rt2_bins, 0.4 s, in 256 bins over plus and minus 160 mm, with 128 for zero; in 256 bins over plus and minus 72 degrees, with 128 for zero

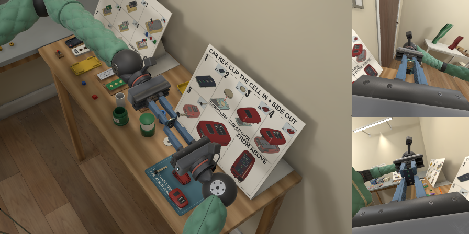R 719 -174 271, -17 97 19, 98 18 -3, 22. L 717 -156 297, 17 -97 -18, -98 -18 3, 18. Base. Camera 423 -793 1116, 29 58 -76, 90 -43 1

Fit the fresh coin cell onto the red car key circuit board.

0 128 128 128 128 128 128 255 127 135 130 128 128 128 230 128 128 128
